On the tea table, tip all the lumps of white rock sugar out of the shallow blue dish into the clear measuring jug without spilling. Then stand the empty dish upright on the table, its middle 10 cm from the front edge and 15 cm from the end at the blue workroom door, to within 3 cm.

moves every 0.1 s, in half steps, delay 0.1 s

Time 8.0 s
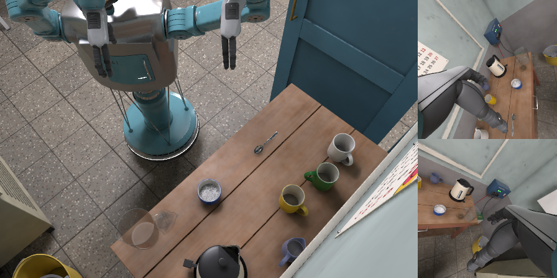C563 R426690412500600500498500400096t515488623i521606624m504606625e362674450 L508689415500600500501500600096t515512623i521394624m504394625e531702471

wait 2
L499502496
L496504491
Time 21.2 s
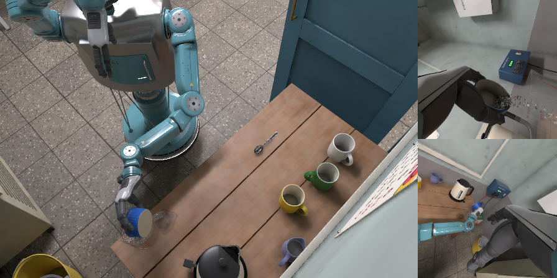C563 R426690412500600500499500400096t515488623i521606624m504606625e362675450 L436764314545538419534577554080t516500625i521405625m504405625e473769421

L489502502497500479500
L489504502497500479500
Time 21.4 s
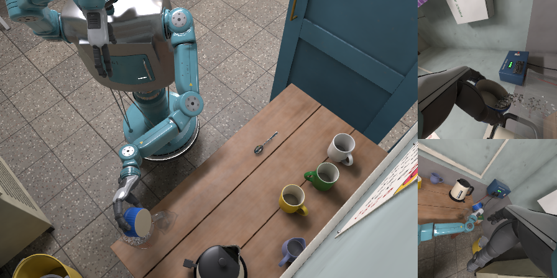C563 R426690412500600500499500400096t515488623i521606624m504606625e362674450 L435764314548533418540575553080t516500625i521405625m504405625e472769420

L489502504496500481500
L491502502498500483500
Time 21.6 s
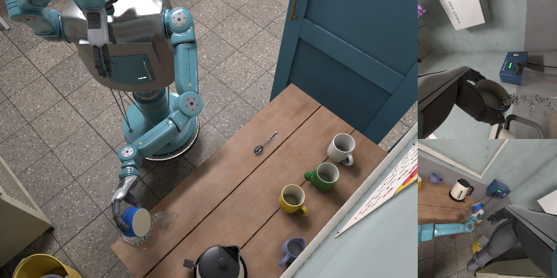C563 R426690412500600500499500400096t515488623i521606624m504606625e362674450 L434764314550528418546572552080t516500625i521405625m504405625e471769420

L492502500499500485500
L494502501498500489500
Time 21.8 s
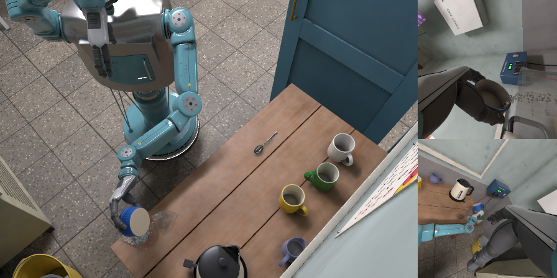C563 R426690412500600500499500400096t515488623i521606624m504606625e362674450 L433765314552524418550569552080t516500625i521405625m504405625e471769420

hold
hold
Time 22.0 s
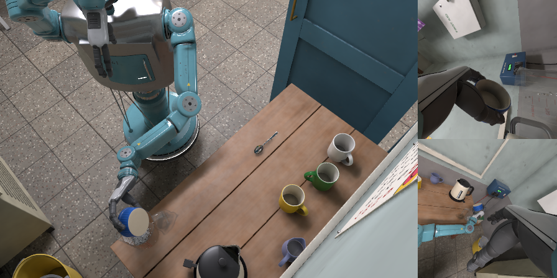C563 R426690412500600500499500400096t515488623i521606624m504606625e362674450 L433765314553521418553567551080t516500625i521405625m504405625e470768420

hold
hold
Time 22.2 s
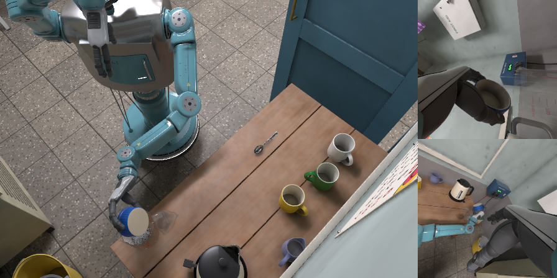C563 R426690412500600500499500400096t515488623i521606624m504606625e362674450 L433765314553521418553567551080t516500625i521405625m504405625e470768420

hold
hold
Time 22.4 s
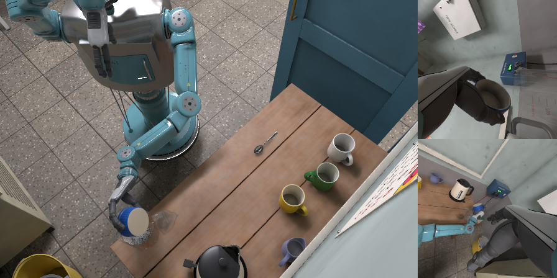C563 R426690412500600500499500400096t515488623i521606624m504606625e362674450 L433765314553521418553567551080t516500625i521405625m504405625e470768420

L505494503501500506500
L511488506503500515500
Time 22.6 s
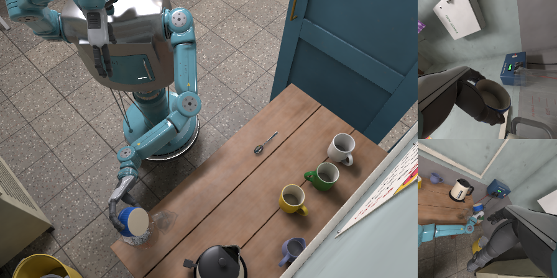C563 R426690412500600500499500400096t515488623i521606624m504606625e362674450 L433765314553521418553567551080t516500625i521405625m504405625e470768420

L520484513505500526500e528500502
L529482519505500534500e538502506
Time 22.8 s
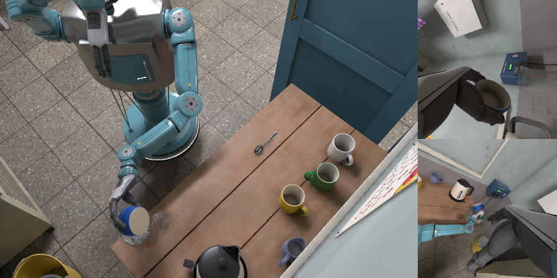C563 R426690412500600500499500400096t515488623i521606624m504606625e362675450 L434764315552524418550569552080t516500625i521405625m504405625e472769421

L541480526504498536500
L548482531506496536500
